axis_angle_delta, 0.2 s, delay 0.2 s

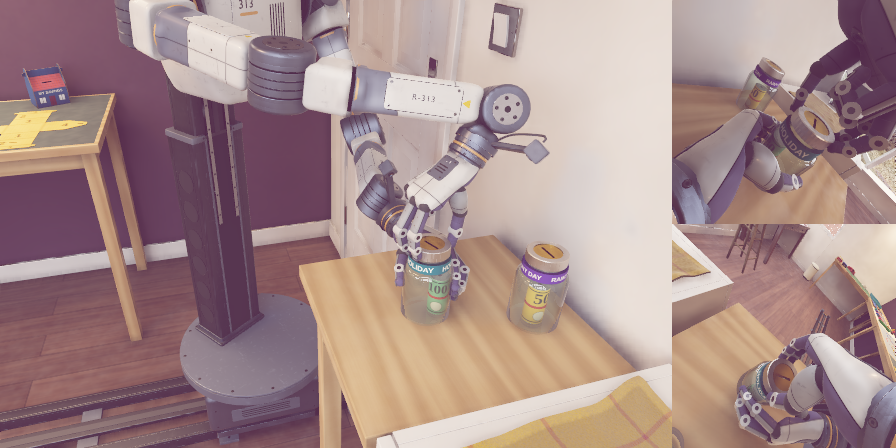R 639 -155 136, 0 0 -100, -43 -90 0, 52, tips 17 14 125, 24 80 125, 5 82 125, -10 42 56, -22 42 51. L 636 -155 63, 43 -85 -31, -89 -45 -1, 73, tips 14 -4 125, 21 -92 127, 5 -92 126, -12 -92 122, -27 -91 109. Camera 941 -765 557, -54 67 -50, 78 63 0

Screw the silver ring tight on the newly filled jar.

right position: 0.0 0.0 -0.1; rotation: -0.05 0.02 1.00 0.9; gripper: 5.7; thumb: 0.0 -0.3 0.0; index: 0.0 0.3 0.0; middle: 0.0 0.3 0.0; ring: 0.0 0.0 0.0; little: 0.1 0.0 0.0
left position: 0.1 0.0 -0.1; rotation: -0.38 0.79 0.48 0.4; gripper: 5.8; thumb: 0.4 -4.5 -0.9; index: -0.1 1.4 0.1; middle: -0.1 1.8 -0.3; ring: 0.0 0.8 0.0; little: 0.0 -0.2 0.0
